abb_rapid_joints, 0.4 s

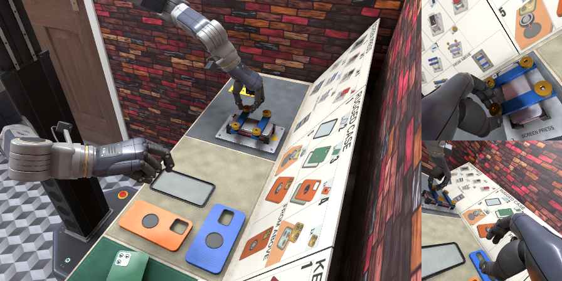R joints 55 -6 -33 116 57 -77 -61, 437 -139 142, 39 35 -85, 63 56 53, 37, tips 15 20 125, 24 73 125, 6 73 125, -10 40 66, -21 39 59. L joints 70 56 -99 103 27 -64 50, 497 265 65, 0 0 -100, -99 -14 0, 17, tips 17 -29 124, 24 -62 126, 5 -60 125, -10 -40 62, -21 -39 56. Torso joints 609. Base. Camera 754 -508 635, -34 67 -66, 91 42 -3
T_ROB_R: MoveAbsJ [55.4,-6.3,-32.8,116.4,57.3,-76.8,-61.0], vmax, fine, tool0;
T_ROB_R: g_MoveTo 37.4;
T_ROB_R: Set_thumb [15.2,20.2,124.7];
T_ROB_R: Set_index [23.7,72.7,125.2];
T_ROB_R: Set_middle [6.0,72.6,125.2];
T_ROB_R: Set_ring [-9.7,40.1,66.4];
T_ROB_R: Set_little [-21.0,38.7,59.4];
T_ROB_L: MoveAbsJ [69.9,55.7,-99.0,102.7,27.3,-64.2,50.1], vmax, fine, tool0;
T_ROB_L: g_MoveTo 17.0;
T_ROB_L: Set_thumb [16.5,-28.8,124.1];
T_ROB_L: Set_index [23.5,-61.7,125.5];
T_ROB_L: Set_middle [5.4,-59.8,124.6];
T_ROB_L: Set_ring [-9.6,-40.0,61.8];
T_ROB_L: Set_little [-20.5,-39.0,55.6];
Set_torso [608.8];
Set_base [0.0,0.0,0.0];

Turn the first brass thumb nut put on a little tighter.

T_ROB_R: MoveAbsJ [55.4,-6.3,-32.7,116.4,57.3,-76.9,-61.0], vmax, fine, tool0;
T_ROB_R: g_MoveTo 37.1;
T_ROB_R: Set_thumb [15.3,20.3,124.7];
T_ROB_R: Set_ring [-9.8,40.9,66.0];
T_ROB_R: Set_little [-20.7,38.8,59.4];
T_ROB_L: MoveAbsJ [72.0,68.9,-104.7,96.0,62.8,-41.8,6.7], vmax, fine, tool0;
T_ROB_L: g_MoveTo 0.5;
T_ROB_L: Set_thumb [16.9,-59.3,111.3];
T_ROB_L: Set_index [20.7,-43.0,118.2];
T_ROB_L: Set_middle [5.0,-46.1,117.9];
T_ROB_L: Set_ring [-9.5,-40.4,57.5];
T_ROB_L: Set_little [-20.4,-39.0,52.8];
Set_base [-0.1,-0.1,0.0];
